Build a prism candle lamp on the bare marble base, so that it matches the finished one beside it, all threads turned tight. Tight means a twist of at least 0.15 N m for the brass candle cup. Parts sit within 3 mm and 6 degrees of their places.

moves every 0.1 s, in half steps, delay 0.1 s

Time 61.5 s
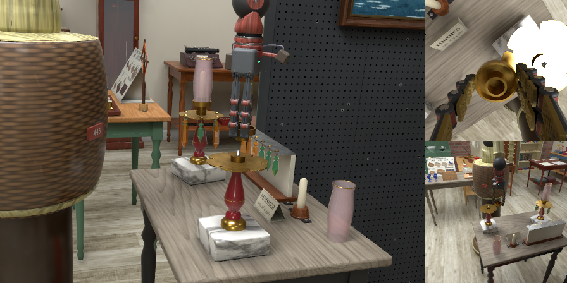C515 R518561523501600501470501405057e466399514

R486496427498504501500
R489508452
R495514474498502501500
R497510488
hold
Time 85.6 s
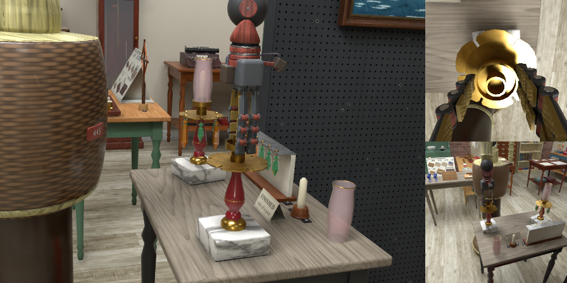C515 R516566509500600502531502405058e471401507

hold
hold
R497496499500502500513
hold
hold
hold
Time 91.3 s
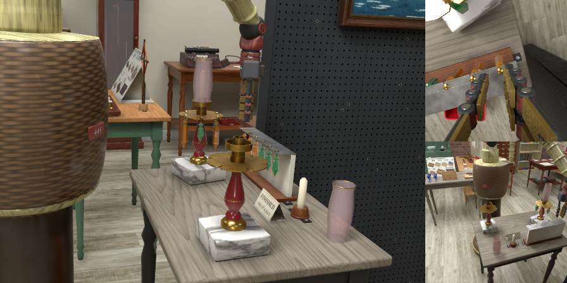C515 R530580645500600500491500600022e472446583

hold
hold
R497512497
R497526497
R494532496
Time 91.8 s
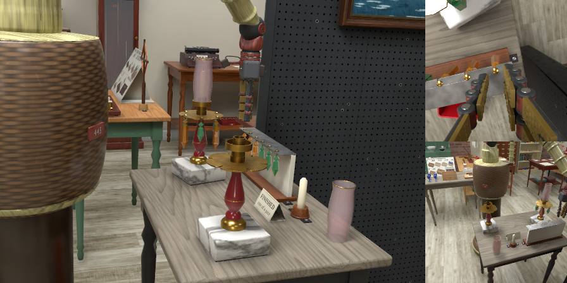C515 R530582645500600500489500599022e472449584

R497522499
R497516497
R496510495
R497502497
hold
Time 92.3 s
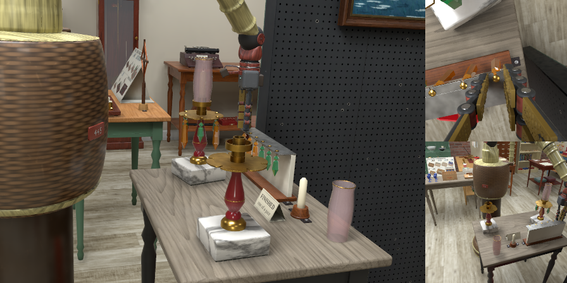C515 R529588645500600500489500599022e473452584

hold
R497500499
R497500499500500500485
hold
hold
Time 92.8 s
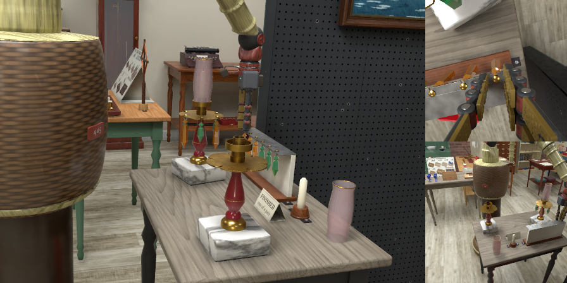C515 R529588645500600500489500599022e473452584

hold
hold
hold
R497500497
hold
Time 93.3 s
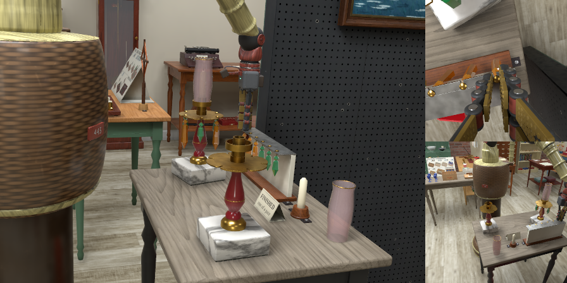C515 R530589645500600500489500599009e473453584

hold
R497498497500500500497
hold
hold
hold
hold
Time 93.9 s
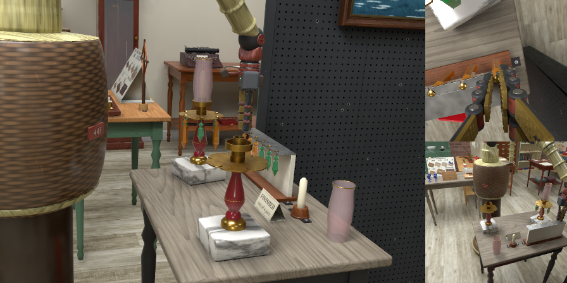C515 R530589645500600500489500599008e473453584

hold
R489494496
R481490493
R471488489
R464484488
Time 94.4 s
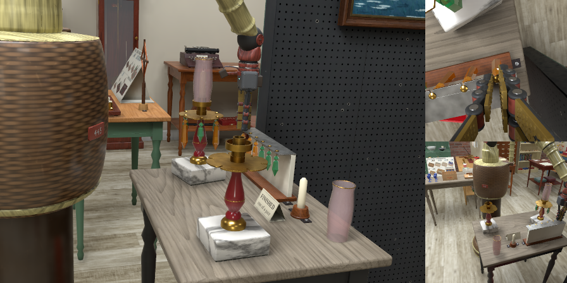C515 R527588644500600500489500599008e471449584

R460474490500506500500
R462456493500512500500
R461436496500516500500
R460426494500522500500
R470428483500528500500
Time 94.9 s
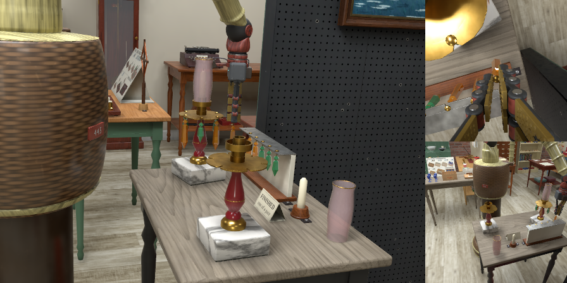C515 R518578643501600501498499600008e465434583

R487438466499532503500
R504450452499536503500
R517460441499538503500
R523468436498538501500
R526470433500538500500
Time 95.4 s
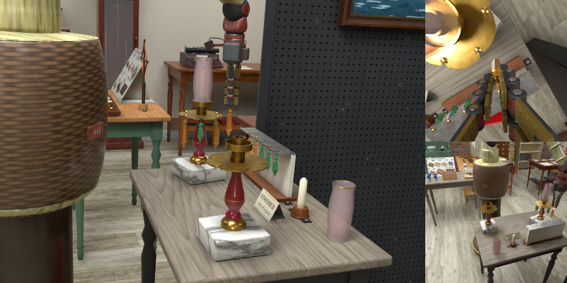C515 R517565632500600500529500596008e465421574

R527474430500538500500
R531478428498538501500
R534480427498538501500
R534482427500538500500
R534484427500538500500
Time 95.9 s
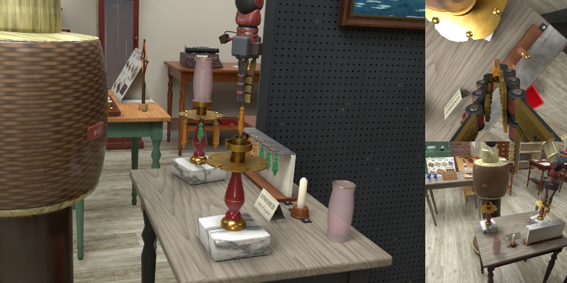C515 R526560614500600500561500580008e469415564

R533488423500538500500
R530490422497538499500
R527490421497538499500
R523492421500538500500
R520496418500538500500
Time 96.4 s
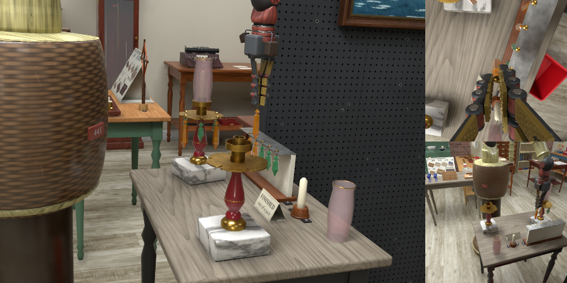C515 R534558596500600500582500557008e473412555

R516500415500538500500
R513502413499538498500
R507506411497538499500
R502510409498538501500
R498512406500538500500
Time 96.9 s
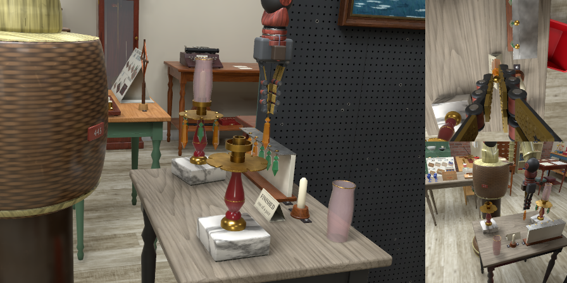C515 R539560571500600500598500521008e477409541

R492520402500538500500
R485522401499538498500
R481526401497538499500
R476528405498536501500
R478526415500532500500
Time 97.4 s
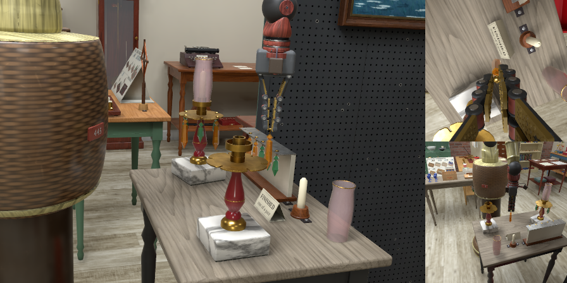C515 R536566545500600500599500486008e479409528

R480518432500524500500
R483512448497518499500
R483508459497514499500
R482508462500510500500
R481504465500508500500
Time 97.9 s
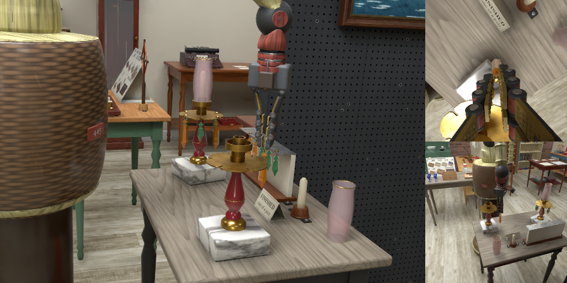C515 R532571531500600500595500468008e480410521

R481500469
R487498482
hold
R497496499
hold
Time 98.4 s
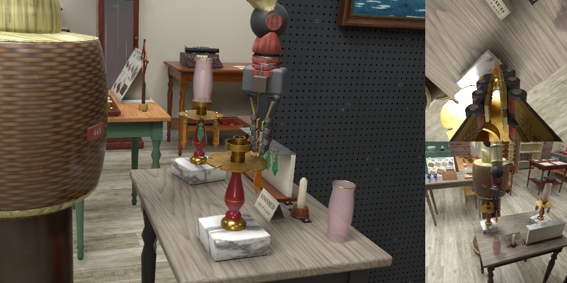C515 R529572525500600500593500465008e480410518

R497496497500502500500
R493496494500508500500
R490494489500514500500
R487494486500516500500
R487496486500514500500
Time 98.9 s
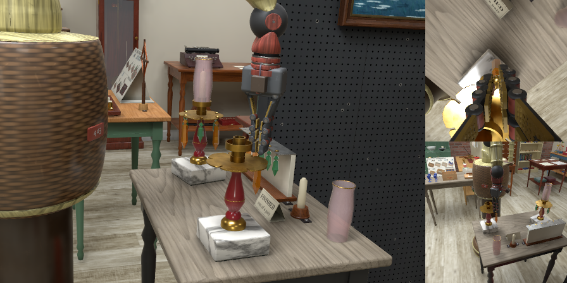C515 R528572524500600500591500460008e479409518

R484498485500508500500
R484498485500504500500
R486498484
R489498485
hold
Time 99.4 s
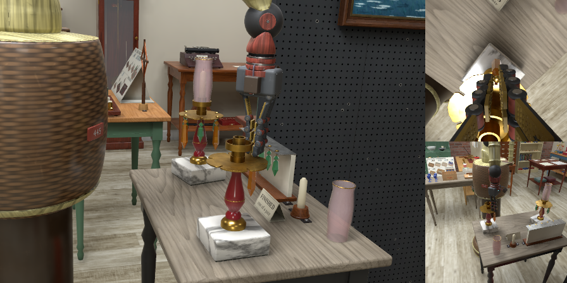C515 R525572520500600500588500453008e478408515

hold
R497496499
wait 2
R497498499
R497500499500500500509
hold
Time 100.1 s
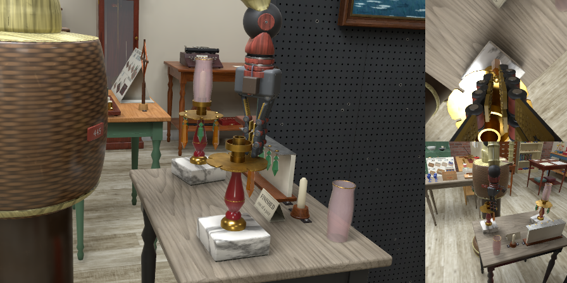C515 R525573520500600500588500453008e479409515

R497498499
hold
hold
hold
hold
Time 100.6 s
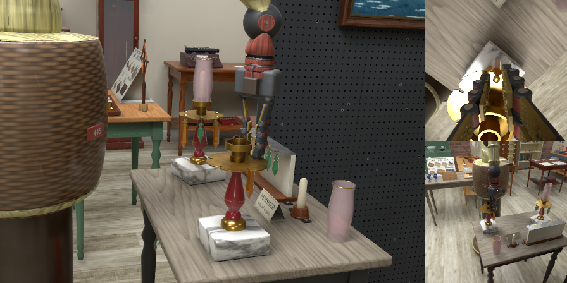C515 R525573520500600500588500453017e479409515

hold
hold
R498478501
R499462507501498497505
R503456530501492497500
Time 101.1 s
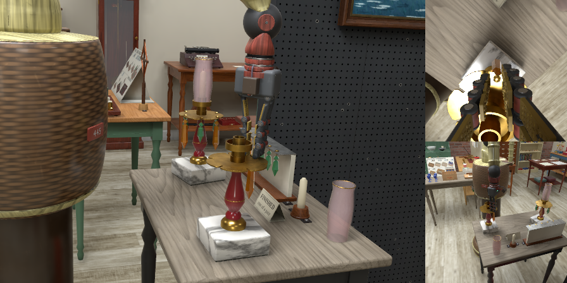C515 R525570520500600500588500453017e477406515

R503466554500484500500
R509478582498474501500
R508492598501466502500
R507502607501462502500
R507506605500462500500
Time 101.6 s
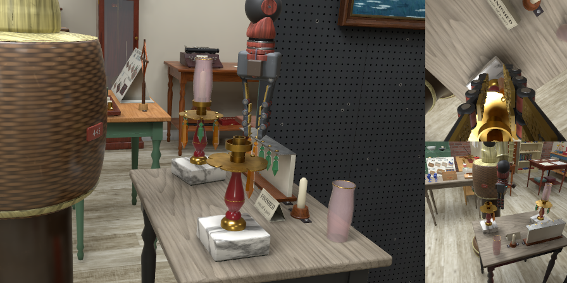C515 R527565539500600500596500473022e475405528

R505510606502462499500
R502510605502462499500
R503512607502464499500
R503514607502464499500
R505516606503464501500
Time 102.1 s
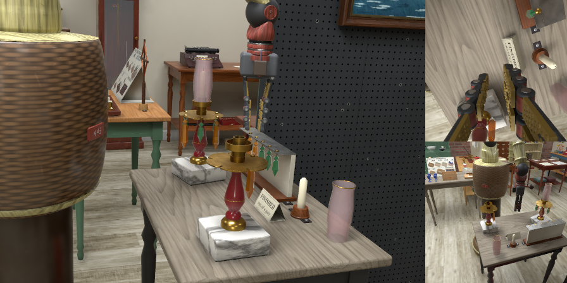C515 R529569568500600499600500507022e476412545

R505514606502464499500
R504514604502466499500
R505514606502466499500
R505516606502464499500
R503516607502464499500
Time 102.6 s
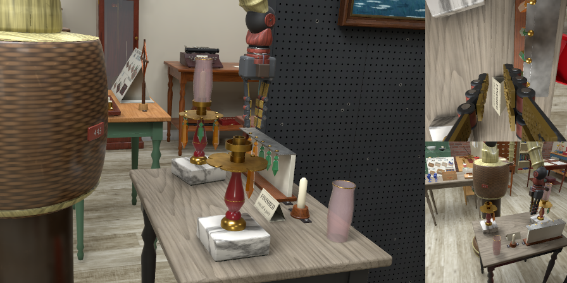C515 R531574597500600499592501539022e476423561

R502514605503464501500
R504514604504466498500
R504514599504466498500
R502512590502468499500
R503508569502476499500
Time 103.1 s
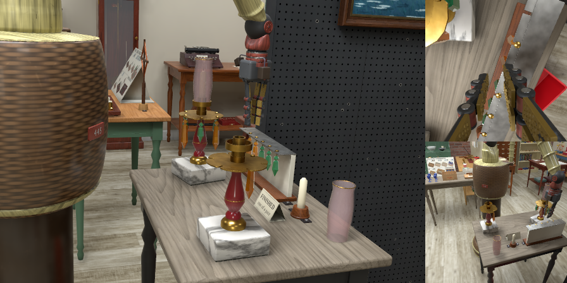C515 R533579624500600499575501566022e475437575

R500504548502484499500
R499500522502490499500
hold
hold
hold
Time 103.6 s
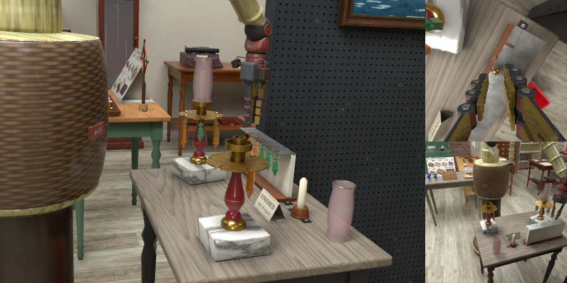C515 R533581633500600499567500574022e475441578

R497512499
R497526499
R497532497
R499522498
R498514496
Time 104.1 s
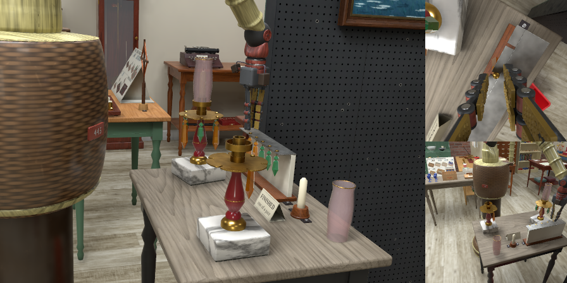C515 R533585633500600499567500574022e476445579

R497510497
hold
hold
R497500499
R497502499502500499485
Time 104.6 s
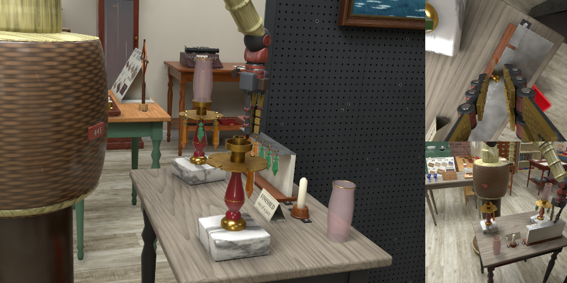C515 R533588633500600500567500574022e476448579

hold
hold
hold
hold
hold
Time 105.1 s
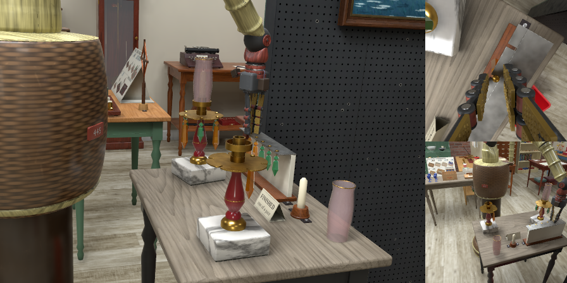C515 R533588633500600500567500574017e476448579

hold
hold
hold
R497498499500500500497
hold
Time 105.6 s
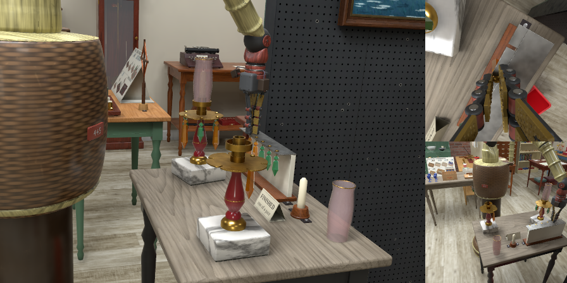C515 R533589633500600500567500574008e476448579

hold
hold
hold
hold
R491494495
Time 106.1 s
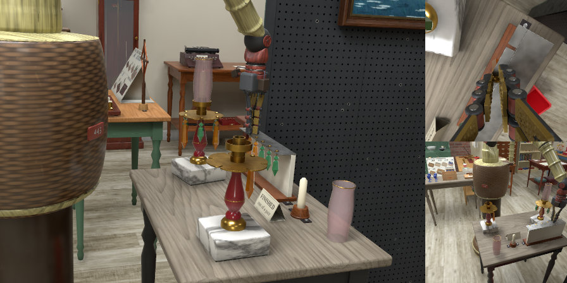C515 R533589633500600500567500574008e476448579

R484490494
R473488490
R465486487
R465480481
R472464478
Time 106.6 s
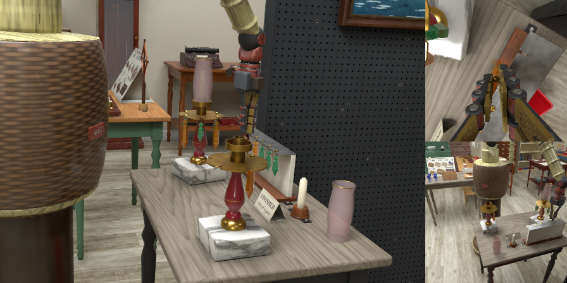C515 R528587631500600500567500574008e474444579

R476444472500502500500
R474428463
R471414456
R469408448
R468412435498496501500
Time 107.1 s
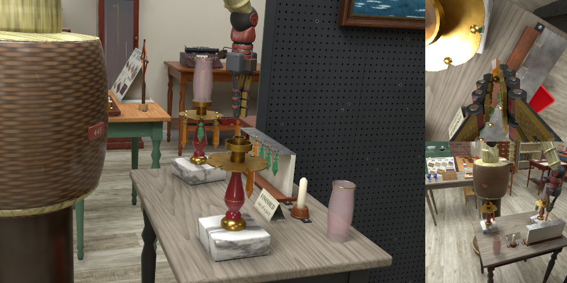C515 R521568621501600501568499573008e467421571

R467422425498490501500
R467440414499482503500
R469458404499476503500
R467478396496472502500
R470490393496468502500
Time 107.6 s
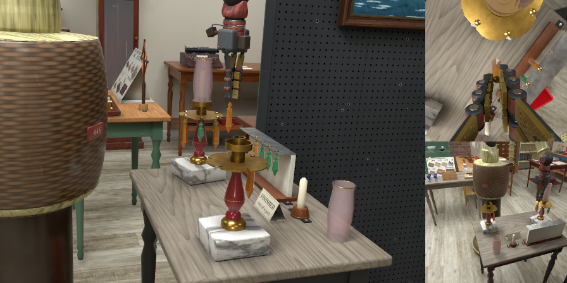C515 R513555601501600501557498582008e462405559

R470502393498466501500
R473512394498466501500
R473516394497464499500
R473520394497464499500
R473520394497466499500
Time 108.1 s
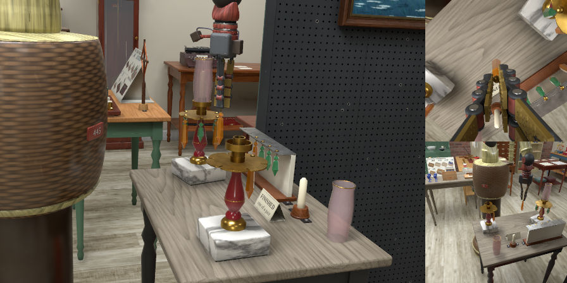C515 R506558571501600501525499597008e460397543

R473520394498466501500
R471520394498466501500
R471520394497468499500
R469522395497468499500
R470522397497468499500
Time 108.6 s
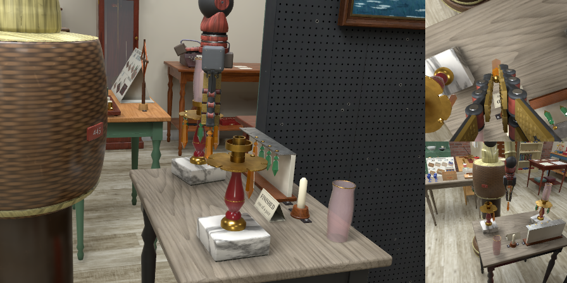C515 R499564546500600501498499600008e462397532

R470522397498470501500
R471522399497472499500
R475518412497476499500
R483514429497480499500
R490510445498486501500
